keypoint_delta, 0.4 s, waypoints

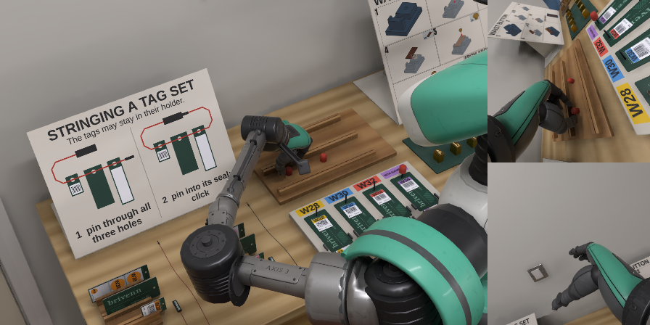R 186 671 1222, -91 34 21, 10 -31 94, 96, tips 15 -12 123, 21 106 124, 4 106 125, -13 107 122, -28 104 102. L 23 1105 1150, -19 96 20, -73 0 -68, 12, tips 15 -28 124, 15 -65 126, 7 -44 74, -10 -40 66, -22 -39 60. Camera 1995, -5 69 73, 100 7 0

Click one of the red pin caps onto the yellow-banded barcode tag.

R500500500 L500509500503501504496501497t500499500i500502500m500500500r500500500l501500500
